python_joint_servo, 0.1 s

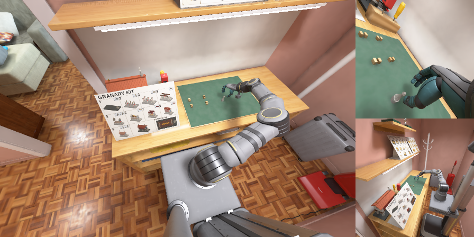R joints 81 71 57 67 -12 43 -70, 502 -351 86, 13 4 -99, 95 29 14, 33, tips 12 17 105, 18 62 105, 4 62 105. Torso joints 578. Base. Head -15 58. Camera 6 140 716, 51 -14 -85, -26 -97 0
arm.servo_j([1.419, 1.231, 0.989, 1.174, -0.216, 0.751, -1.215])
arm.gripper.move(0.033)
arm.move_thumb(0.012, 0.017, 0.105)
arm.move_index(0.018, 0.062, 0.105)
arm.move_middle(0.004, 0.062, 0.105)
torso.move(0.578)
base.move(0.000, 0.000, 0.000)
head.move(-0.261, 1.011)

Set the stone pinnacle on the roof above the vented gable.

arm.servo_j([1.407, 1.299, 0.970, 1.159, -0.226, 0.713, -1.254])
arm.move_thumb(0.012, 0.016, 0.105)
